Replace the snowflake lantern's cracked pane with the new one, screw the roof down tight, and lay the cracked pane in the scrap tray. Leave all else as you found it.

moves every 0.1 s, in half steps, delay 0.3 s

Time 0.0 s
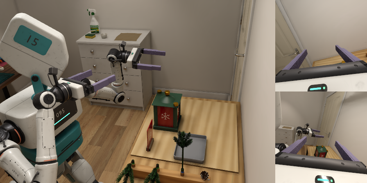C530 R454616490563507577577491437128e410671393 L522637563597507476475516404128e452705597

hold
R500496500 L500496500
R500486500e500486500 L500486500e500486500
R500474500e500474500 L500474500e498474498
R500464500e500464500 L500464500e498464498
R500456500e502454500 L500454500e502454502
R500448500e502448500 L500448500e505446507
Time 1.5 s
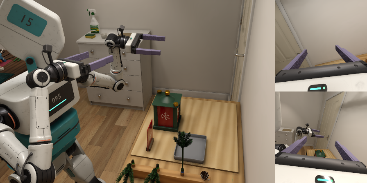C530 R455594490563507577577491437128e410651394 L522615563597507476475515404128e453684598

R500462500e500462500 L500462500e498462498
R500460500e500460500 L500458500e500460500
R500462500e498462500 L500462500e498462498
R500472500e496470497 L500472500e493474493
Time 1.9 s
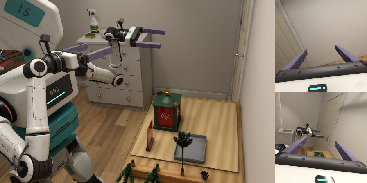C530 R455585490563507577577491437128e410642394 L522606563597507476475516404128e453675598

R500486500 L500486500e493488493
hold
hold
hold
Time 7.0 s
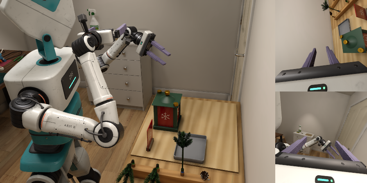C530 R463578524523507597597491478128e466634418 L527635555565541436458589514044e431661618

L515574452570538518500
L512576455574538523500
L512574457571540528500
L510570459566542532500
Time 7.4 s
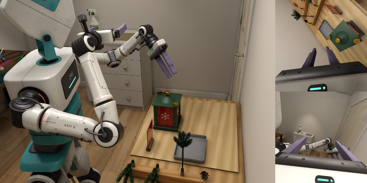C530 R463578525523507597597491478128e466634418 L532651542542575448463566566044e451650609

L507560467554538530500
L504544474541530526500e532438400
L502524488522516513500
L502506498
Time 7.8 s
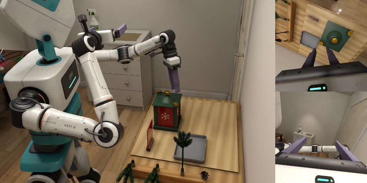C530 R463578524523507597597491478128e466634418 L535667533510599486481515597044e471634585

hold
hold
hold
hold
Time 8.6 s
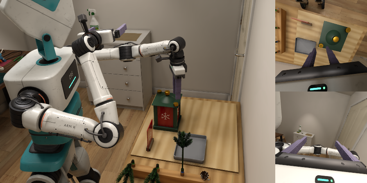C530 R463578524523507597597491478128e466634418 L535672530501600500490500600044e476626571

L498538498
L500526500
L500514500
hold
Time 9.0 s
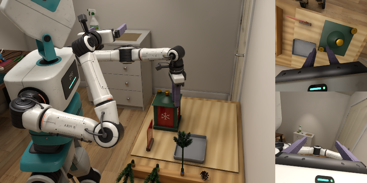C530 R463578524523507597597491478128e466634418 L534683530500600500490500599044e475630574

hold
L500498500500500500460
L500500500500500500460
L500500500500500500460
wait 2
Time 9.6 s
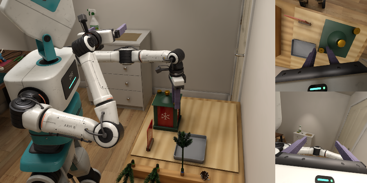C530 R463578524523507597597491478128e466634418 L534685530500600500490500599044e475632574

L500500500500500500470
hold
hold
hold
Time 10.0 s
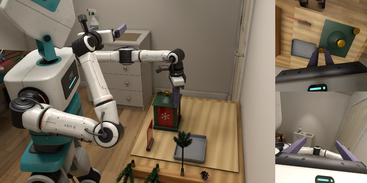C530 R463578524523507597597491478128e466634418 L534686530500600500489500599022e475632574

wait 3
L500500498500456500500
L500500498500410500500
L502500498500394498500
L502500498500392498500
L500500498500392500500
L500500498500392500500e499514492
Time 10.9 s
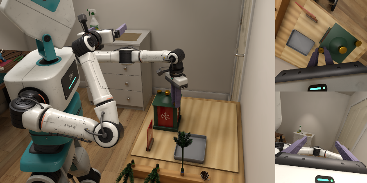C530 R463578524523507597597491478128e466634418 L534686530500600500448500586022e475633574

L500498498500394500500
L500498498500394500500
L500498498500392498500
L500498498500392498500
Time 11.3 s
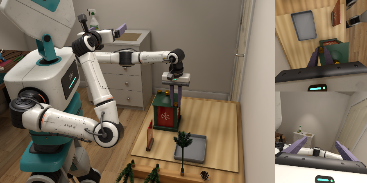C530 R463578525523507597597491478128e466634418 L534685530500600500402500520022e475635573

L500498498500394500500e500500498
L500498498500394500500
L500498498500394500500
L500498498500394500500e500500498
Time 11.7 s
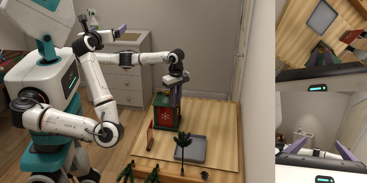C530 R463578525523507597597491478128e466634418 L534685530500600500419500441022e474637572

L500498498500392498500
L500498498500392500500
L500498498500394500500e500498498
L500498498500394500500e501488504
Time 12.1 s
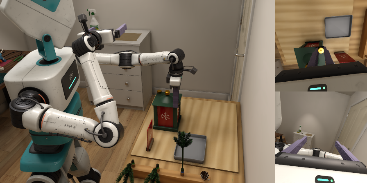C530 R463578524523507597597491478128e466634418 L534685530500600500488500401022e474637572

L500498498500394500500
L500498498500392500500
L500498498500392500500e500498500
L500498498500394500500
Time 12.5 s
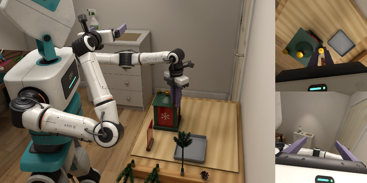C530 R463578525523507597597491478128e466634418 L534685530500600500564500424022e474636572

L500498498500394500500
L500498498500400500511
L500498498500438500500
hold
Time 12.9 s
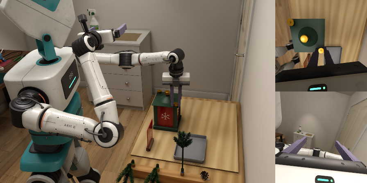C530 R463578525523507597597491478128e466634418 L534685531500600500600500495022e474637572

hold
hold
hold
hold
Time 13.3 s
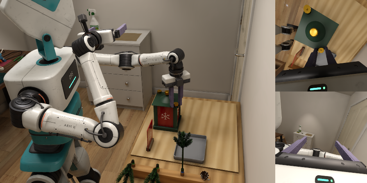C530 R463578524523507597597491478128e466634418 L534685530500600500595500533033e474638571

hold
L500500500502546500500
L500502502502594500500
L500502502500608500500
L500500500498610500500
L502498500500610500500
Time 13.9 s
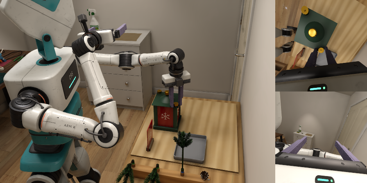C530 R463578524523507597597491478128e466634418 L534685530500600500598500518033e474637571

L502500500500610500500
L500500500500610500500
L500500500500610500500
L500500498498610500500
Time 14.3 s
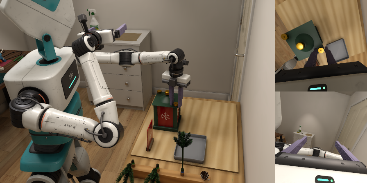C530 R463578524523507597597491478128e466634418 L534685530500600500579500439033e475634573

L500500500498608500500
L500500500500608500500
L500500500500610500500
L500500500500610500500
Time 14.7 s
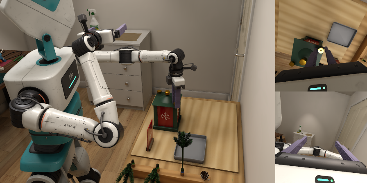C530 R463578524523507597597491478128e466634418 L534685530500600500506500400033e475632574

L500500502500610500500
L500500500500610500500
L500500500500610500500
L500500500500610500500e500500500
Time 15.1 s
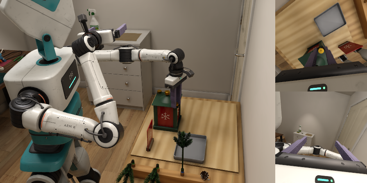C530 R463578524523507597597491478128e466634418 L534685530500600500430500429033e475630575

L500500500500608500500
L498500500500608502500
L500498500500610500500
L500500500500610500500
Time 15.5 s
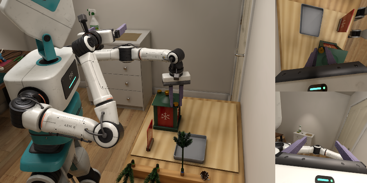C530 R463578524523507597597491478128e466634418 L534685530500600500400500506033e475629575

L500500500500610500500
L500500500500610500500
L500500500500610500500
L500500500500610500500
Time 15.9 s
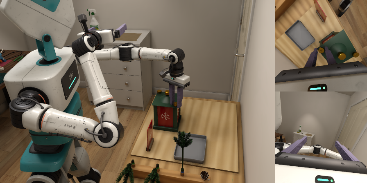C530 R463578524523507597597491478128e466634418 L534685530500600500438500578033e475628575

L500500500500602500467
L500500500502562500500
L500500500502520500500
hold
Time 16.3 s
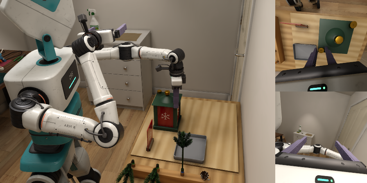C530 R463578524523507597597491478128e466634418 L534685530500600500517500598033e475626576

L500500500500500500500
hold
L500500500500492500500
L500500500500450500500
L500500500500406500500
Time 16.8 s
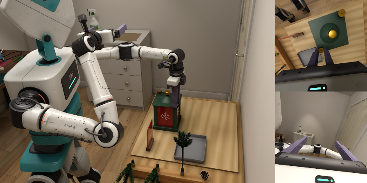C530 R463578524523507597597491478128e466634418 L534685530500600501544500590022e475626575

L500500500500390500500
L500500500500386500500e498512500
L500500500500384500500
L500500498500384498500
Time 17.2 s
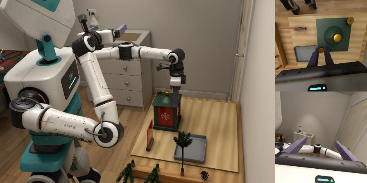C530 R463578524523507597597491478128e466634418 L534685530499600500508500600022e475626575

L500500498500386498500
L500500498500386500500
L500500498500384500500
L500500498500384500500
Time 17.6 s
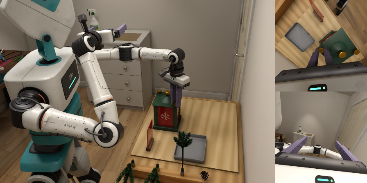C530 R463578524523507597597491478128e466634418 L534685531499600500428500569022e475628575

L500500498500386500500
L500500498500386500500
L500500498500386500500
L502498498500384498500e499516496
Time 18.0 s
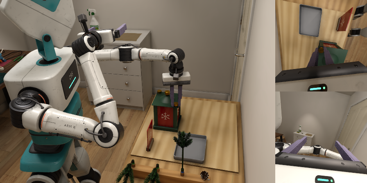C530 R463578524523507597597491478128e466634418 L534685531500600500401500488022e475629575

L502498498500384498500
L502498498500386500500
L502498498500386500500
L502498498500384498500
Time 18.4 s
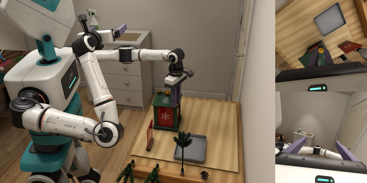C530 R463578524523507597597491478128e466634418 L534685530500600500446500416022e475631574

L502498500500384498500
L502498500500384500500
L502498500500384500500
L502498500500386500500
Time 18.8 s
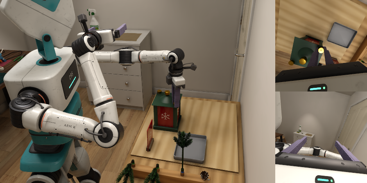C530 R463578524523507597597491478128e466634418 L534685530500600500531500405022e475633574

L502498500500386500500
L502498500502384500500
L500498500502384500500
L500498500500394500511
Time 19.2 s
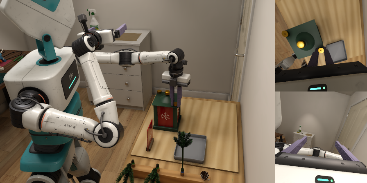C530 R463578524523507597597491478128e466634418 L534685530500600500593500464022e474635573

L500498500500434500500
hold
hold
L500500500500500500500
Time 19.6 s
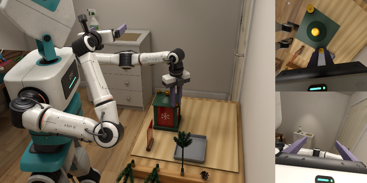C530 R463578524523507597597491478128e466634418 L534685530500600500588500548022e474637571

hold
hold
hold
L500500500500548500500
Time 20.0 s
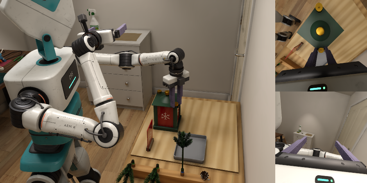C530 R463578524523507597597491478128e466634418 L534685530500600500583500556033e474637571

L500500500500596500500
L500500500500610498500e501496506
L500500500500612500500
L500500502500612500500
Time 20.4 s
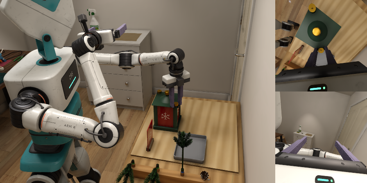C530 R463578524523507597597491478128e466634418 L534685530500600500594500533033e474637571

L500498500500610500500
L500500500500610500500
L500500500500612500500
L500500500500612500500
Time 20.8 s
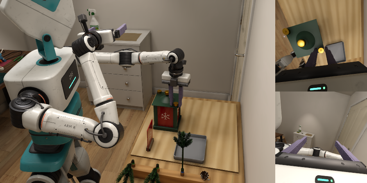C530 R463578524523507597597491478128e466634418 L534685530500600500587500451033e475635573

L500500500500610500500
L500500500500610502500
L500500500500612500500
L500500500498612500500
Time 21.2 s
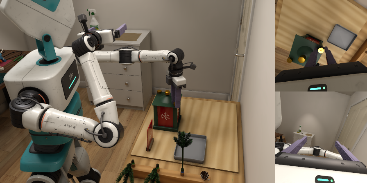C530 R463578524523507597597491478128e466634418 L534685530500600500520500402033e475633574

L500500500500610500500
L500500500500610500500
L500500500500612500500e500500500
L500498500500612502500
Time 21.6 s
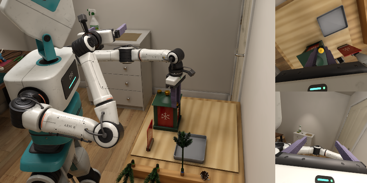C530 R463578524523507597597491478128e466634418 L534685530500600500439500421033e475631575

L500500500500610502500
L500500500500610500500
L500500500500612500500
L500500500500612500500
